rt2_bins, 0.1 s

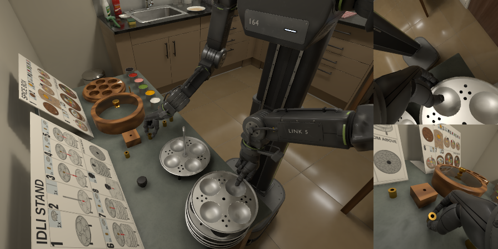R 437 -274 22, 39 11 -91, 27 -96 0, 7, tips 12 24 104, 13 51 105, 6 37 57, -8 34 50, -18 34 46. L 393 140 71, 72 -1 -70, 70 -1 72, 12, tips 13 -27 105, 20 -52 105, 5 -51 106, -8 -34 56, -18 -33 50. Base. Camera 746 297 632, -50 -55 -67, -72 69 -2

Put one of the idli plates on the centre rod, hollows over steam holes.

0 128 128 130 128 128 128 255 128 128 128 128 128 128 128 128 128 128 128 128 128 128 128 128 128 128 128 128 128 249 128 126 128 128 129 128 128 129 128 128 128 128 128 128 128 128 128 128
